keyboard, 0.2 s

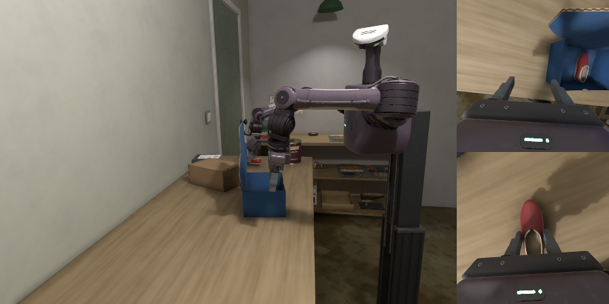R 115 480 1777, -17 98 10, 53 0 85, 43. L 129 339 953, -13 97 19, 12 -17 98, 76. Base. Camera 519, -1 23 97, 100 5 0

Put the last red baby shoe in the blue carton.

R> d1 r51 x6
